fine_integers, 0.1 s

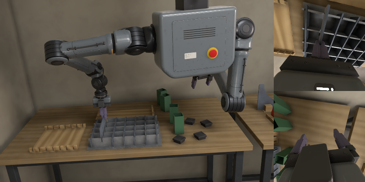R 408 -210 169, 43 4 -90, 15 -99 2, 94. L 258 420 109, 0 0 -100, -18 -98 0, 5. Base. Camera -1113 416 742, 93 -13 -34, -17 -98 -8
40752,-20979,16942,-30448,-2311,-6990,9400,25756,41953,10856,-31248,2865,-47,464,0,0,0

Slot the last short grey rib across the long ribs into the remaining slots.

40768,-20959,16943,-30447,-2311,-6991,9400,25745,41943,9925,-31244,2867,22,0,-16,6,1
